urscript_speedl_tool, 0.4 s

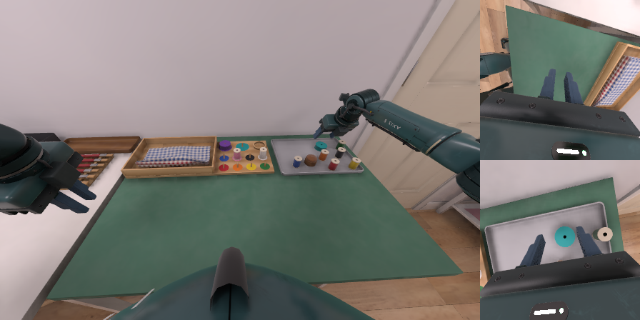R 349 363 564, -3 87 50, 100 -1 7, 60. L -324 284 190, -1 99 15, -4 -15 99, 18. Base. Camera 437, 0 66 75, 100 0 0

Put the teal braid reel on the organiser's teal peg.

speedl(in_tool([-0.003, 0.010, 0.004, -0.01, 0.00, 0.03]), a=5) # right
rq_move(115) # right
speedl(in_tool([0.000, 0.000, 0.000, 0.00, 0.00, 0.00]), a=5) # left
rq_move(213) # left
set_base([0.000, 0.000, 0.000])
